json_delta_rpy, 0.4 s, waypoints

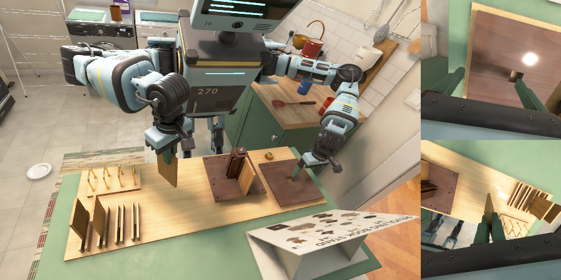R 515 -271 306, 0 -1 -100, 56 -83 1, 7. L 496 329 71, 0 0 -100, -1 -100 0, 104. Base. Camera 880 -309 749, -66 27 -70, 25 96 13

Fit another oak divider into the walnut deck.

{"right": {"position": {"x": -33.6, "y": 137.8, "z": 37.3}, "rotation": {"roll": 0.3, "pitch": 0.3, "yaw": 15.5}, "grip": 0.00}, "left": {"position": {"x": 0.1, "y": 0.0, "z": 0.2}}}
